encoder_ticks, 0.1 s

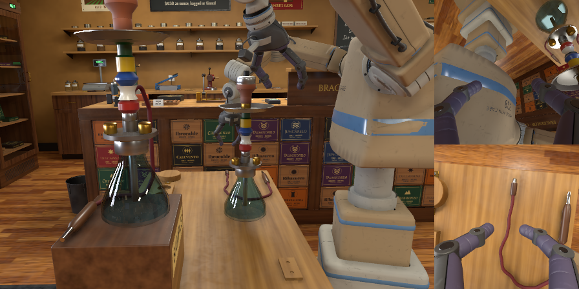R joints 113 18 -132 85 -68 5 -44, 491 -321 173, 17 -31 -93, -94 -33 -7, 34, tips 0 -25 146, 0 25 146. L joints 134 51 -92 117 -69 63 -30, 253 181 432, -29 -49 -82, 86 -51 0, 68, tips 0 42 146, 0 -42 146. Torso joints 438. Base. Camera 221 937 462, 24 -95 -22, -97 -24 -1
3328,2249,545,3017,1271,2105,1543,34,0,-25,146,0,25,146,3572,2624,997,3380,1258,2761,1701,68,0,42,146,0,-42,146,438,0,0,2048

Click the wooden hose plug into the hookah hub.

3201,2180,509,2885,1238,2001,1542,34,0,-25,146,0,25,146,3575,2623,996,3378,1257,2763,1700,68,0,42,146,0,-42,146,437,0,0,2048
